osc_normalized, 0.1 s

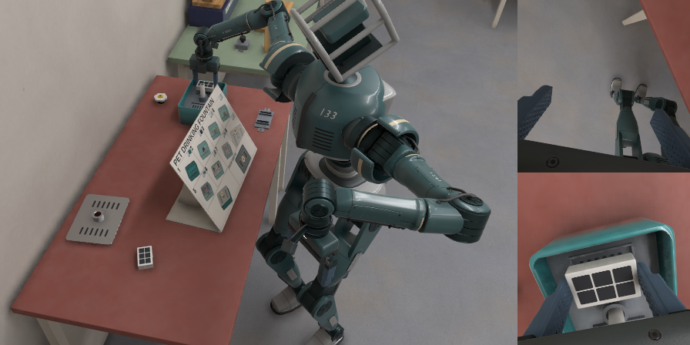R 72 -698 101, 0 1 -100, -70 72 1, 69. L 393 340 341, 0 0 -100, 0 -100 0, 110. Base. Camera 885 821 1268, -42 -58 -70, -83 56 3

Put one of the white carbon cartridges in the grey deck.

[-0.001, -0.001, -0.023, 0.000, 0.000, 0.000, -0.07, 0.000, 0.000, 0.000, 0.000, 0.000, 0.000, -1.00, 0.000, 0.000, 0.000]
